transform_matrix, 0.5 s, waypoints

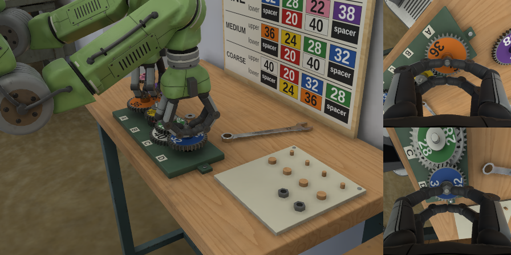R 414 -203 62, 0 0 -100, 99 -17 0, 12, tips 19 -14 131, 18 14 131, -18 7 128, -18 -6 128. L 430 27 62, 0 1 -100, 66 75 1, 11, tips 19 13 130, 18 -14 131, -18 -6 128, -18 6 128. Base. Camera 92 -864 466, 39 79 -47, 88 -47 -7
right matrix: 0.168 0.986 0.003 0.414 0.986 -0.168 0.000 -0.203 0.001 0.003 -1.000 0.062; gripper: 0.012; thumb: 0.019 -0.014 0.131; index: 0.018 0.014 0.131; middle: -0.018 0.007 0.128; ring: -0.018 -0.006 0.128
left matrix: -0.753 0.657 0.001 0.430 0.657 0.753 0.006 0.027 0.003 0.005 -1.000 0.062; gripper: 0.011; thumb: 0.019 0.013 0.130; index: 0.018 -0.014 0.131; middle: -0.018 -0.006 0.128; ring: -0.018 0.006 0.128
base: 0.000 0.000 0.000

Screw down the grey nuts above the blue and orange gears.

right matrix: 0.663 0.749 0.003 0.406 0.749 -0.663 -0.001 -0.200 0.002 0.003 -1.000 0.061; gripper: 0.000; thumb: 0.019 -0.009 0.127; index: 0.018 0.003 0.126; middle: -0.018 0.004 0.126; ring: -0.018 -0.003 0.127
left matrix: -0.753 0.658 0.002 0.430 0.658 0.753 0.004 0.028 0.002 0.005 -1.000 0.061; gripper: 0.000; thumb: 0.019 0.008 0.127; index: 0.018 -0.001 0.124; middle: -0.018 -0.002 0.125; ring: -0.018 0.002 0.125
